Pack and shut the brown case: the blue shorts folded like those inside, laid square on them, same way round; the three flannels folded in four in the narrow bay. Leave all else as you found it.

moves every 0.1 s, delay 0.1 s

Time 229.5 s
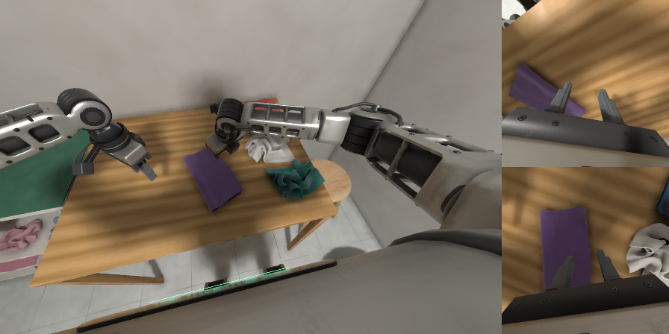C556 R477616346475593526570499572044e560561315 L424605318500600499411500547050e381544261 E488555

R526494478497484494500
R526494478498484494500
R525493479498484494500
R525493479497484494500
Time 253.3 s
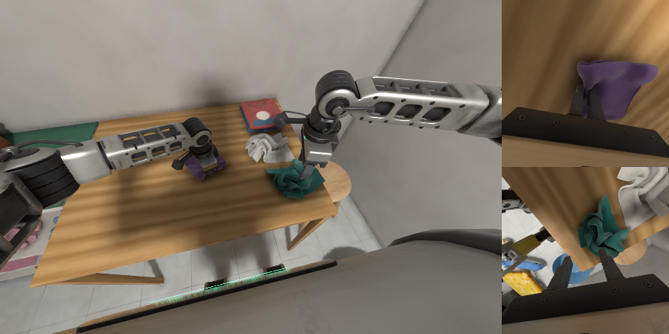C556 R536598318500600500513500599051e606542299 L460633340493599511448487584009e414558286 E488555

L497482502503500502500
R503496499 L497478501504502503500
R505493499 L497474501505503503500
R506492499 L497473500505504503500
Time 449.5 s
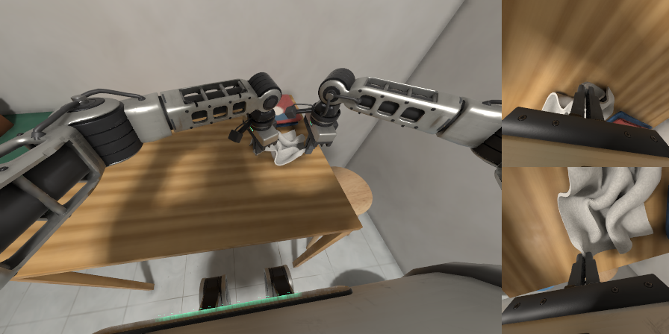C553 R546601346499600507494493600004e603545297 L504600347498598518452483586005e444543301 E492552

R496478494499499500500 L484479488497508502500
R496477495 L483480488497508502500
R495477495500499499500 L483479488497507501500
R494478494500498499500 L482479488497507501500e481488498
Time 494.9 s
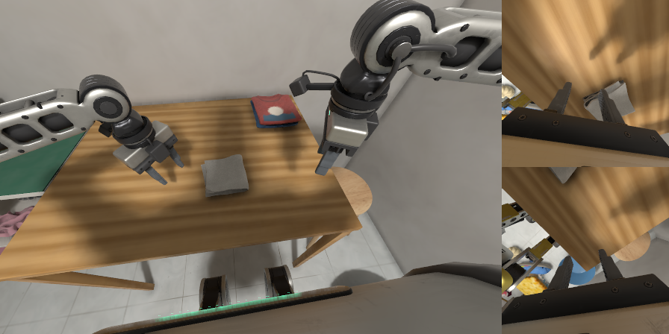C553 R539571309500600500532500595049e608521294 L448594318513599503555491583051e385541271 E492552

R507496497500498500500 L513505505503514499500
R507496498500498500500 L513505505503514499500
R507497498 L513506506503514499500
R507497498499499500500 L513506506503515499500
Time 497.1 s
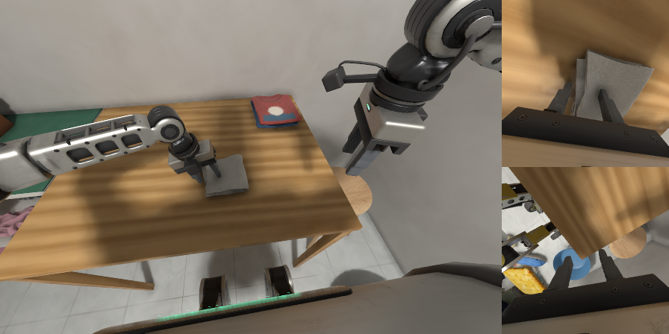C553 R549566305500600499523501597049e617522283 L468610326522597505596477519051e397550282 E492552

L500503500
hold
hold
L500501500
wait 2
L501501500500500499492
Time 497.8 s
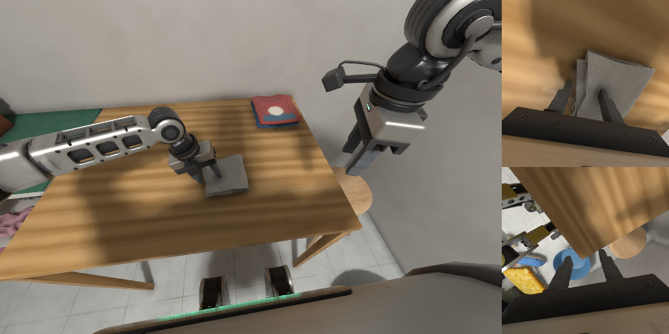C553 R549566305500600499523501597049e617522283 L468611326522597505596477519051e397551282 E492552

L502501501501500497500
L502501501501500495490
L504502501501500495490
L504502501501500495492
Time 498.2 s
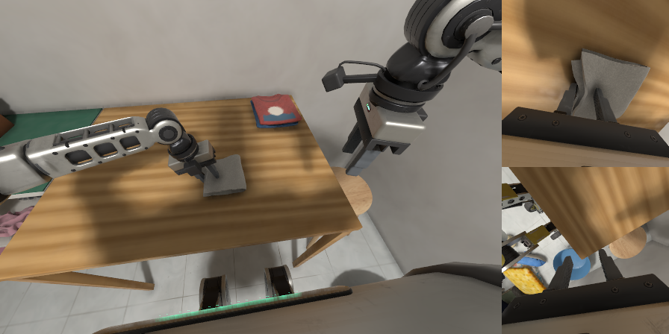C553 R549566305500600499523501597049e617522283 L469611326527596506594473518033e396551281 E492552

L504502501501500494500
L503503500501500494490
L504502500501500494490
L504503500501500495492
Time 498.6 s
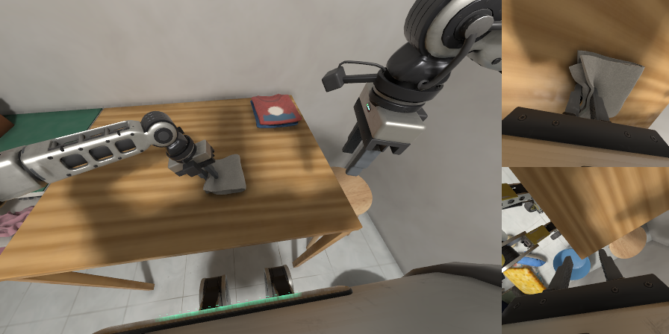C553 R549566305500600499523501597049e617522283 L470611327534594507592465518017e395553279 E492552

L504503500501500495500
L503502500501500494492
L502503500501500494494
L501503499500500496495
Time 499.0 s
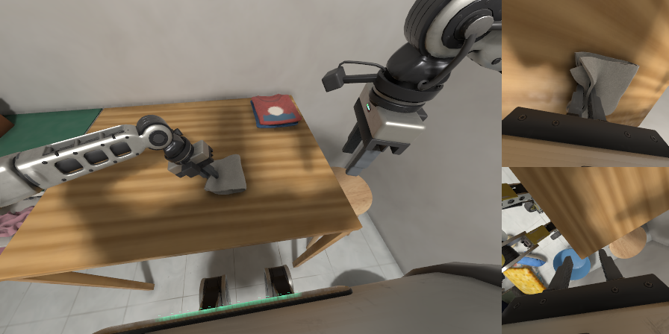C553 R549566305500600500523500597049e617522283 L472611327542590510588456517010e393554276 E492552

L501503499
hold
hold
hold
L502498499499501502500
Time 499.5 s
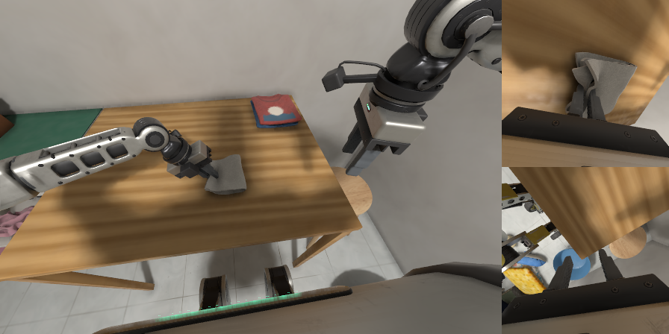C553 R549566305500600499523501597049e617522283 L472611327546588510587453517009e392555275 E492552

L503494499499501504500
L504491500499500504500
L504489501499500504500
L505487501498499505500
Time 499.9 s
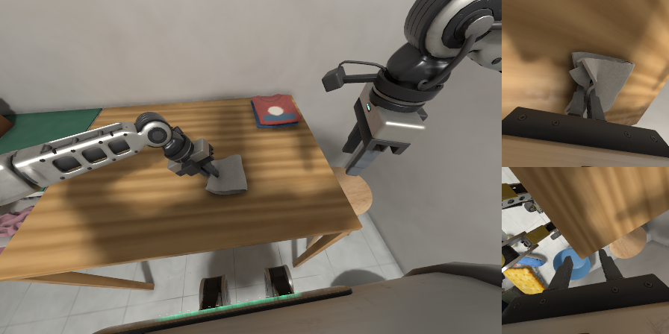C553 R549566305500600499523501597049e617522283 L472609327542590509589457517008e394553277 E492552

L506487501498497505500
L507487501499495506500
L506487501499495506500
L506487501498496506500
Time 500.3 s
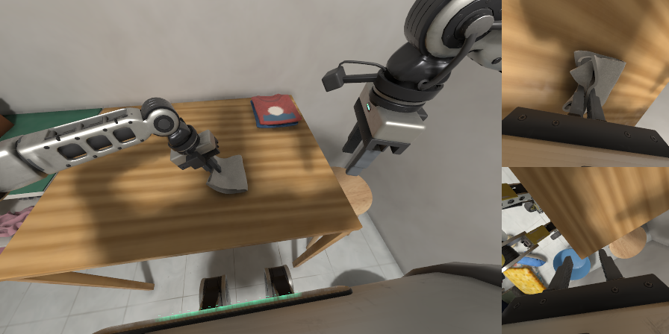C553 R549566305500600499523501597049e617522283 L475603327534594508591465522008e397550282 E492552

L505488501498496505500
L503492500499497503500
L501497500
hold
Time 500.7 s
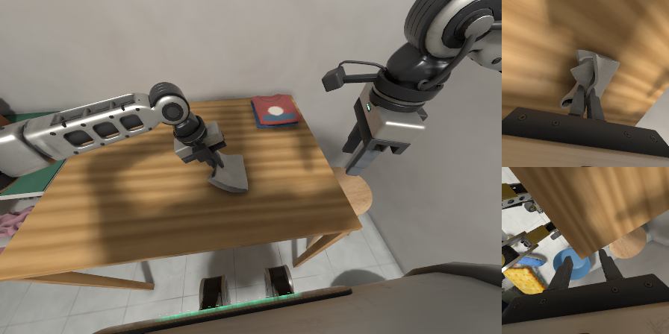C553 R549566305500600499523501597049e617522283 L477598328527596508592472528007e401547286 E492552

hold
L499490500500494501500
L499479500499488501500
L499475501499486501500
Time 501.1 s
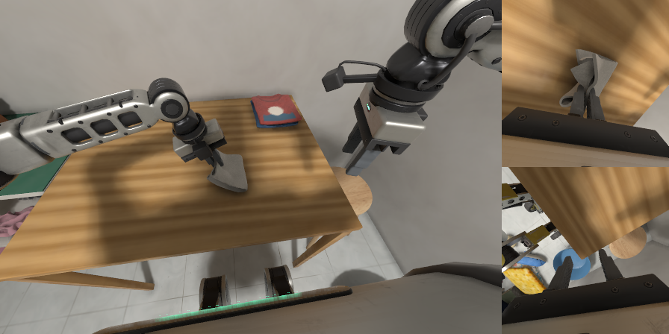C553 R549566305500600499523501597049e617522283 L477596327526596509591473531007e401546286 E492552

L498476500499486502500
L498476500499486502500
L498476500499486501500
L495480500500485500500
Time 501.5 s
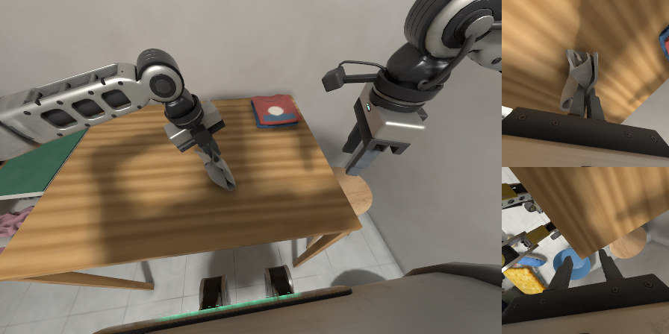C553 R549566305500600499523501597049e617522283 L476585328521597513583475550007e401541288 E492552

L493483500501484500500
L491484500501483499500e494488497
Re499498500 L491484501501483499500
L491485500501483499500
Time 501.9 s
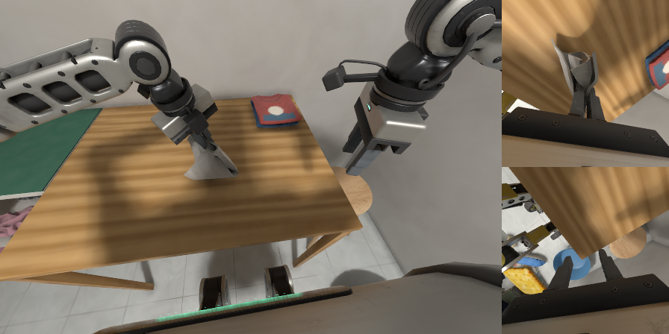C553 R549566305500600499523501597049e617522283 L473575328518597519566474570007e399536287 E492552

L491485500502483499500
L491485500502483499500
L491484500501483499500
L491484500501484499500
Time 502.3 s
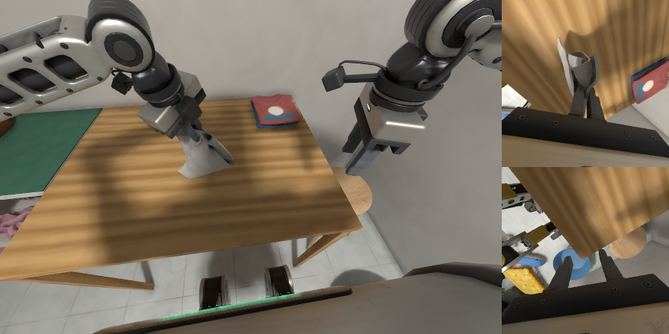C553 R549566305500600499523501597049e617522283 L469569328513596526546471584007e397532286 E492552

L491485500502484499500
L492487501502484499500
L494488502502485499500
L494488502502486500500
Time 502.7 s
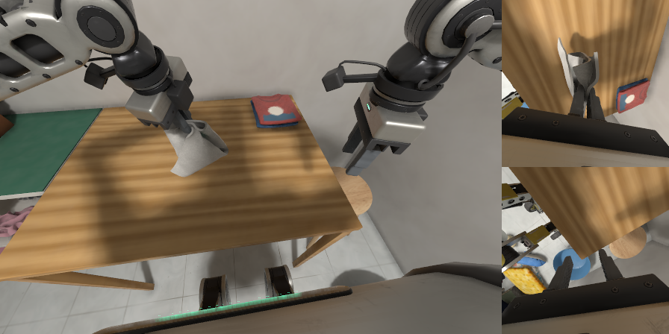C553 R549566305500600499523501597049e617522283 L466563328509595531526468591007e396529285 E492552

L494489502502486500500
L495489502502486500500
L494489502502486500500
L494489503502485500500
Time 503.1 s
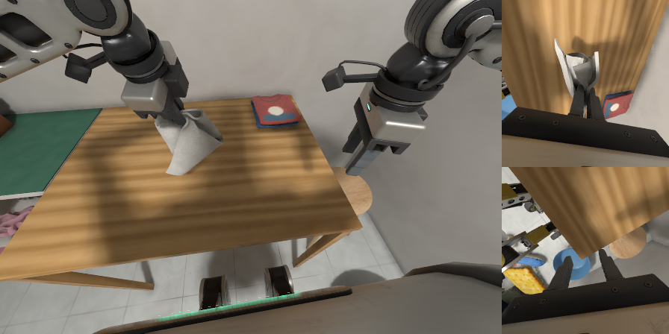C553 R549566305500600499523501597049e617522283 L463558329502594535506465594007e397526285 E492552

L494489502502486500500
L497494501502492500500
hold
L500500500
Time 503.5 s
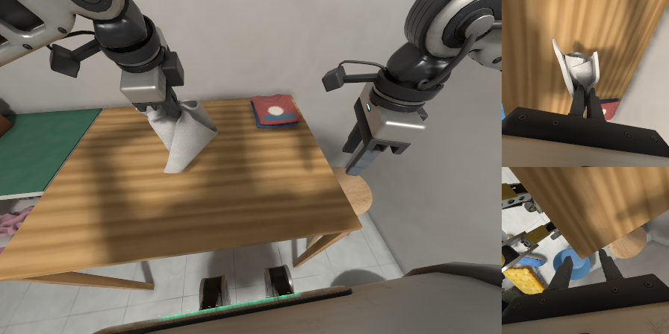C553 R549566305500600499523501597049e617522283 L461554330495593538489462592007e398523286 E492552

hold
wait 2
R500499500 L500498500
R500494500e500493500 L500494500e499493499
R500486500e500485500 L500487500e499485499
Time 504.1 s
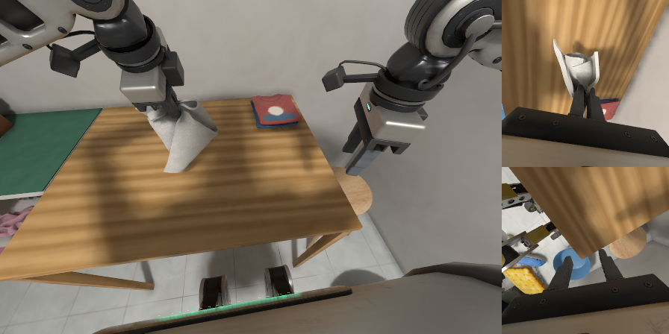C553 R549566305500600499523501597049e617522283 L461554330495593537489462592007e398523286 E492552

R500480500e500480500 L500480500e500480500
R500475500e500478500 L500475500e500478500
R500476500e500479500 L500476500e500479500
R500479500e500481500 L500479500e500480500
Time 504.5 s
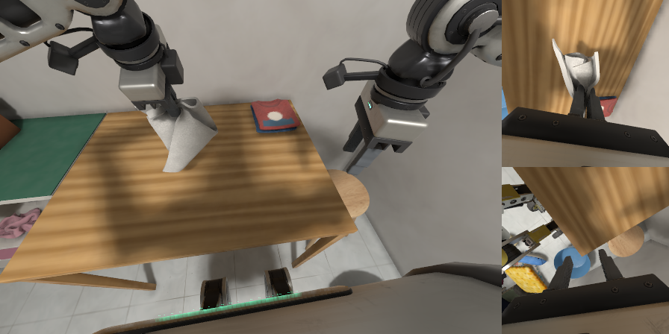C553 R549565305500600499523501597049e617520283 L461553330495593537489462592007e398521286 E492552

R500481500e500482500 L500481500e500481500
R500483500e500483500 L500483500e500483500
R500485500e500483500 L500484500e500484500
R500483500e500483500 L500483500e500483500
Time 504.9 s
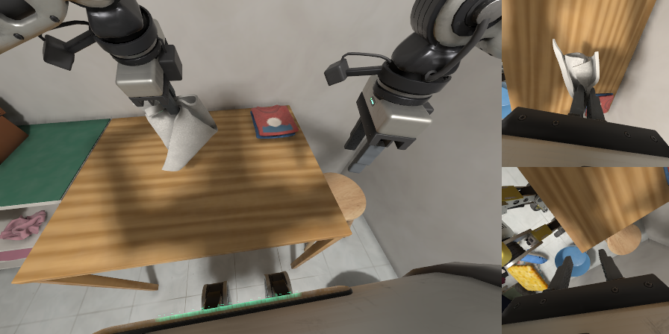C553 R549564305500600499523501597049e617520283 L461552330495593537489462592007e398521286 E492552

R500483500e500483500 L500483500e500483500
R500483500e500483500 L500483500e500483500
R500483500e500483500 L500483500e500483500
R500487500e500484500 L500487500e499485500
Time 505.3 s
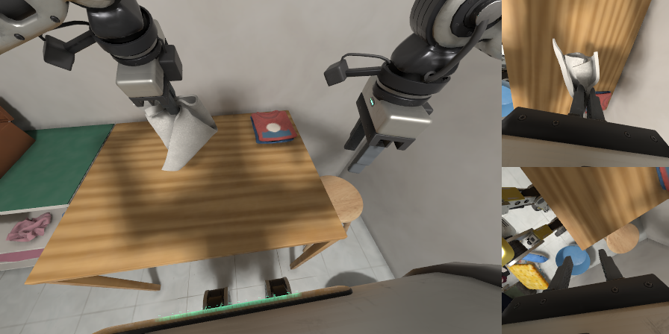C553 R549564305500600499523501597049e617520283 L461552330495593537489462592007e398521286 E492552

R500494500e501489500 L500493500e499490500
hold
R500500500
L500500500
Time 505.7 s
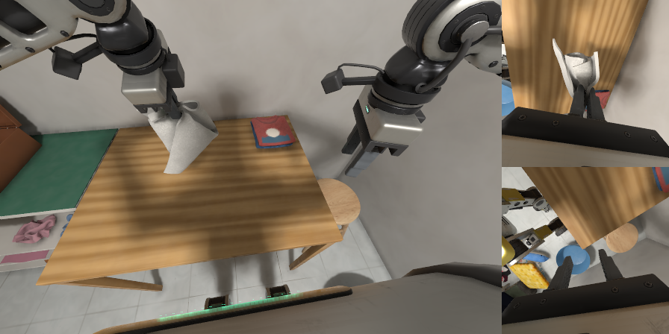C553 R549567305500600499523501597049e617522283 L461555330495593538489462592007e398524286 E492552

L500499500500499499500
hold
hold
B498500500
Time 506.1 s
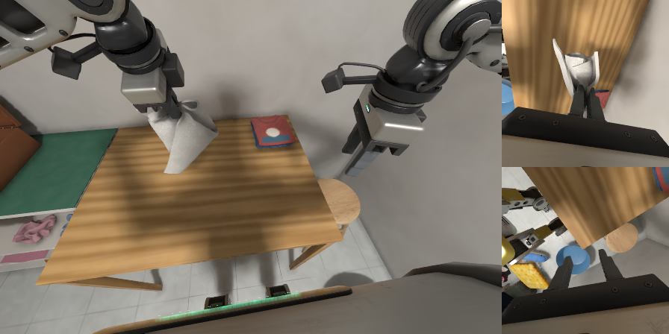C553 R549567305500600499523501597049e617522283 L461554330496593537489462592007e398524286 E492552

B488500500
B474500500
B460500500
B449500500
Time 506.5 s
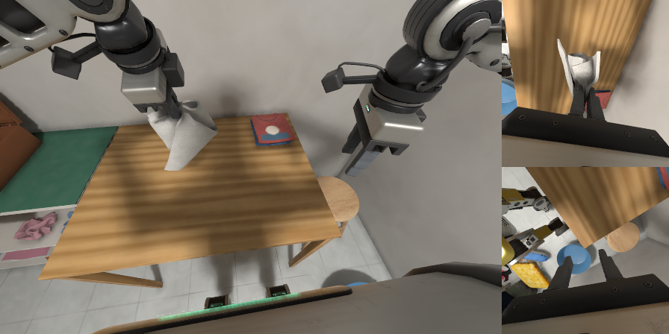C553 R549567305500600499523501597049e617522280 L461555329496593537489463592007e398524283 E492552

B444500500
B445500500
B450500500
B459500500
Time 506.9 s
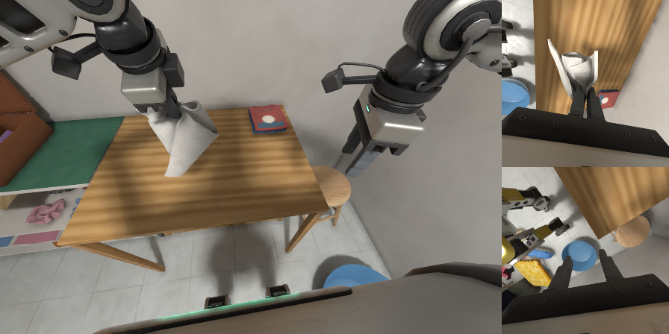C553 R549567305500600499523501597049e617522280 L461554330496593537489462592007e398524283 E492552

B471500500
B486500500
B498500502
B502500507
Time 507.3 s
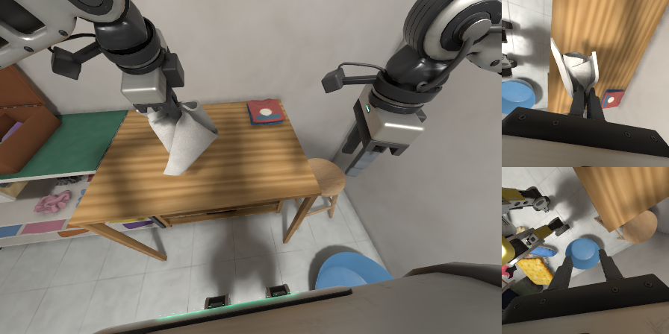C552 R549566305500600500523500597049e617522284 L461554330496593538489462592007e398524287 E492552

B501500515
L500499499500500500500 B500500522
L499499499 B500500529
R499500501 B500500535
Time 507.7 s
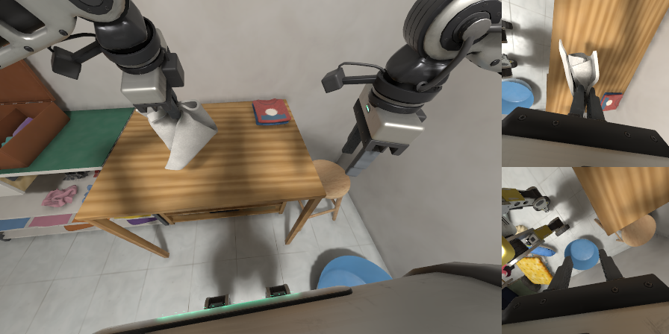C553 R549567305500600499523501597049e616522284 L461554330496593537489462592007e397524285 E492552

B499500541
L500500499 B499500547
B500500553
B500500558
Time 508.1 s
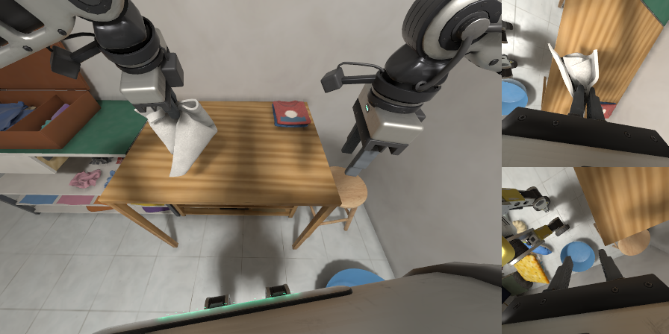C553 R549566305500600499523501597049e617522283 L461554329496593537489462592007e398524286 E492552

B500500563
L499500499500499500500 B500500567
B500500571
B500500574
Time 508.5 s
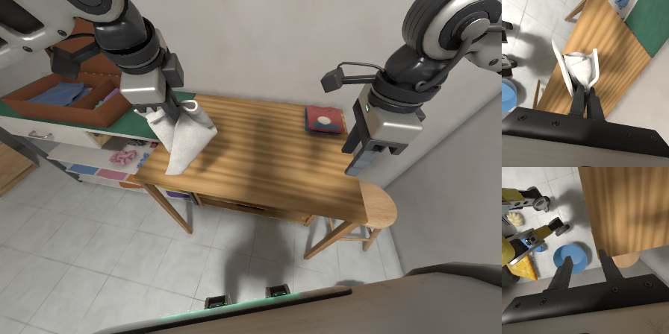C553 R549566305500600499523501597049e617522283 L461554329496593537489462592007e398524286 E492552

B500500577
R499500500 B500500579
B500500581
B500500581
